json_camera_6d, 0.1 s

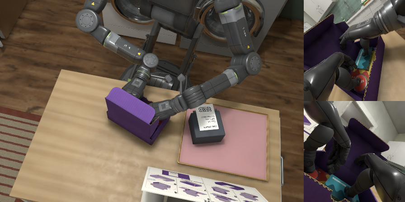R -91 44 1223, -34 90 28, -26 19 -95, 82, tips 17 1 123, 21 98 125, 5 97 125, -12 98 122, -28 98 106. L -1 68 1237, -27 49 83, 95 1 31, 30, tips 15 -24 124, 21 -69 125, 4 -69 125, -12 -70 121, -27 -72 109. Base. Camera 1988, 5 -48 -87
{"right": {"position": [-0.091, 0.044, 1.223], "rotation": [0.902, 0.396, -0.171, -0.264, 0.193, -0.945], "gripper": 0.082, "thumb": [0.017, 0.001, 0.123], "index": [0.021, 0.098, 0.125], "middle": [0.005, 0.097, 0.125], "ring": [-0.012, 0.098, 0.122], "little": [-0.028, 0.098, 0.106]}, "left": {"position": [-0.001, 0.068, 1.237], "rotation": [-0.145, -0.870, 0.471, 0.952, 0.007, 0.307], "gripper": 0.030, "thumb": [0.015, -0.024, 0.124], "index": [0.021, -0.069, 0.125], "middle": [0.004, -0.069, 0.125], "ring": [-0.012, -0.070, 0.121], "little": [-0.027, -0.072, 0.109]}, "base": [0.000, 0.000, 0.000]}

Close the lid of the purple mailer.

{"right": {"position": [-0.091, 0.046, 1.229], "rotation": [0.902, 0.397, -0.169, -0.263, 0.197, -0.945], "gripper": 0.096, "thumb": [0.017, -0.014, 0.120], "index": [0.021, 0.098, 0.126], "middle": [0.005, 0.097, 0.125], "ring": [-0.013, 0.099, 0.121], "little": [-0.027, 0.098, 0.105]}, "left": {"position": [-0.003, 0.072, 1.243], "rotation": [-0.148, -0.870, 0.471, 0.951, 0.006, 0.309], "gripper": 0.029, "thumb": [0.015, -0.024, 0.124], "index": [0.021, -0.068, 0.125], "middle": [0.004, -0.069, 0.125], "ring": [-0.012, -0.070, 0.121], "little": [-0.027, -0.072, 0.109]}, "base": [0.000, 0.000, 0.000]}
